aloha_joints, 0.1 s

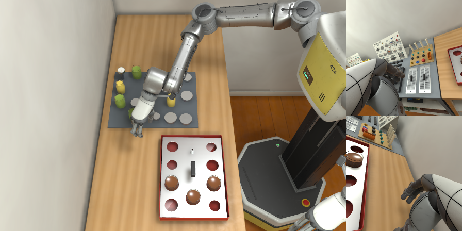R joints 66 44 -74 86 64 -43 23, 757 -113 121, 0 0 -100, 76 64 0, 63, tips 12 11 134, 26 90 136, 7 90 135, -11 44 71. L joints 66 131 -65 133 -91 51 -133, 384 449 362, 0 0 -100, -95 -30 0, 104, tips 9 10 133, 25 -112 135, 6 -113 135, -11 -113 131. Torso joints 791. Base. Camera 809 595 1268, -13 -54 -83, -97 24 0
[1.157, 2.295, -1.140, 2.319, -1.591, 0.897, -2.321, 1.00, 0.009, 0.010, 0.133, 0.025, -0.112, 0.135, 0.006, -0.113, 0.135, -0.011, -0.113, 0.131, 1.156, 0.761, -1.300, 1.505, 1.123, -0.752, 0.395, 0.60, 0.012, 0.011, 0.134, 0.026, 0.090, 0.136, 0.007, 0.090, 0.135, -0.011, 0.044, 0.071, 0.791, 0.000, 0.000, 0.000]

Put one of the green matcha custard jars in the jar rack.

[1.157, 2.294, -1.139, 2.319, -1.591, 0.897, -2.321, 1.00, 0.009, 0.010, 0.133, 0.025, -0.112, 0.135, 0.006, -0.113, 0.135, -0.011, -0.113, 0.131, 1.135, 0.819, -1.281, 1.470, 1.177, -0.733, 0.333, 0.61, 0.012, 0.012, 0.134, 0.026, 0.091, 0.136, 0.007, 0.091, 0.135, -0.011, 0.044, 0.072, 0.791, 0.000, 0.000, 0.000]
